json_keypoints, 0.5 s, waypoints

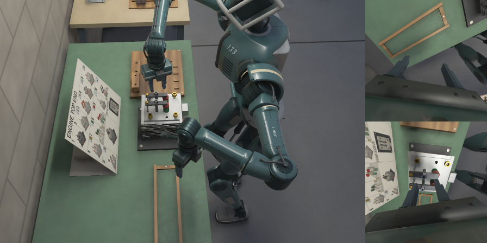R 397 37 235, 1 0 -100, -95 -33 -1, 40. L 300 395 212, 0 -1 -100, -66 -75 1, 82. Base. Camera 367 1119 1382, -4 -62 -79, -100 6 1
{"right": {"points": [395.8, 37.2, 354.8, 425.5, 47.0, 235.1, 368.6, 27.3, 234.6]}, "left": {"points": [300.1, 396.2, 331.6, 266.6, 356.8, 211.9, 333.6, 433.6, 211.3]}, "base": [0.0, 0.0, 0.000]}

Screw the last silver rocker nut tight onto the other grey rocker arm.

{"right": {"points": [355.0, 87.2, 438.2, 402.3, 103.5, 318.3, 308.2, 70.7, 318.1]}, "left": {"points": [300.4, 395.8, 331.4, 266.9, 356.8, 211.6, 333.4, 434.0, 211.3]}, "base": [-0.3, 0.3, 0.000]}
